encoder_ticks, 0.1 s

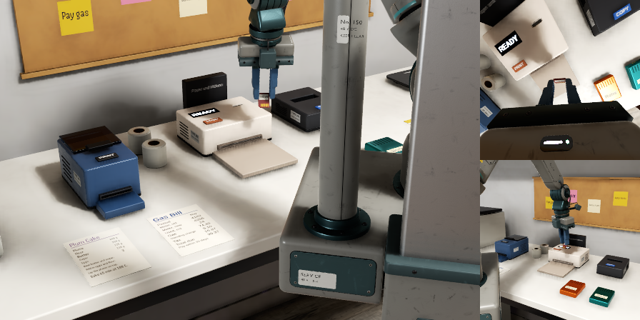R joints -51 38 -11 102 9 32 17, 468 379 909, 13 6 -99, 33 -94 -1, 23. Torso joints 547. Camera -867 89 1414, 87 23 -44, 24 -97 -1
1462,2482,1920,3208,2145,2416,2241,23,547

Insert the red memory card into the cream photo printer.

1465,2493,1927,3201,2117,2320,2200,0,547
